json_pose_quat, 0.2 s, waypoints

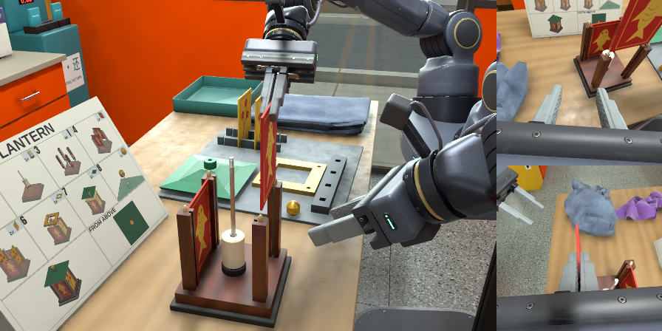R 489 331 339, 15 80 -58, 98 -18 0, 3. L 411 521 270, 66 -43 -62, -54 -84 0, 44. Base. Camera 480 995 582, 5 -89 -45, -100 -6 -1
{"right": {"position": [0.489, 0.331, 0.339], "rotation": [0.295, -0.682, -0.568, -0.354], "gripper": 0.003}, "left": {"position": [0.411, 0.521, 0.270], "rotation": [0.125, 0.862, -0.253, 0.421], "gripper": 0.044}, "base": [0.000, 0.000, 0.000]}

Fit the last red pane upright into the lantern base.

{"right": {"position": [0.489, 0.329, 0.334], "gripper": 0.000}}
